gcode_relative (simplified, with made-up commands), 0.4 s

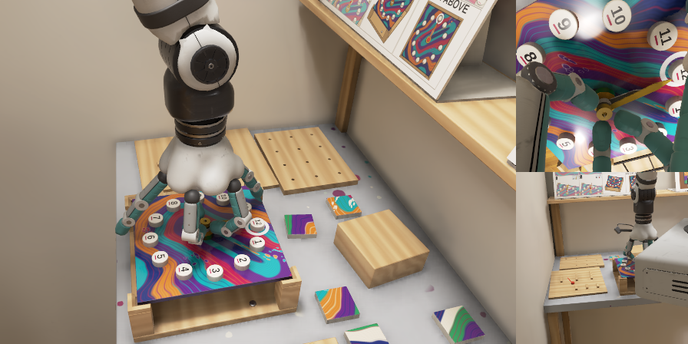R 348 -292 83, 0 0 -100, -68 -74 0, 21, tips 0 -19 133, 100 -33 139, 11 16 133, -11 15 132, -103 -34 137. Base. Camera -54 -497 510, 77 25 -59, 35 -94 5

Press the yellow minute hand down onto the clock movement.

G91 G1 X0.3 Y0.4 Z2.7 A0.0 B0.0 C0.0 S20.8
M100 (index) 7.0 -2.2 -5.4
M100 (little) -5.4 -1.4 -5.0
